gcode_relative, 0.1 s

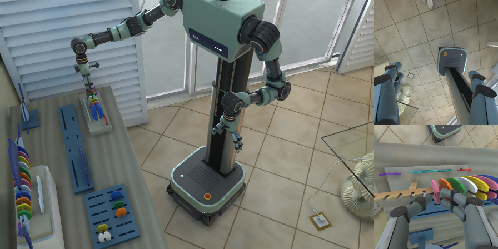R 463 -535 186, 8 20 -98, 38 90 21, 16, tips 0 -16 146, 12 17 145, -12 17 145. L 260 259 219, 0 0 -100, 0 -100 0, 126, tips 0 75 145, 12 -74 147, -12 -74 147. Base. Camera 1155 810 1375, -52 -46 -72, -69 73 3

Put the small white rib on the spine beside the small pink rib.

T1 G91 G1 X0.0 Y0.0 Z0.0 A0.0 B0.0 C0.0 S10.6
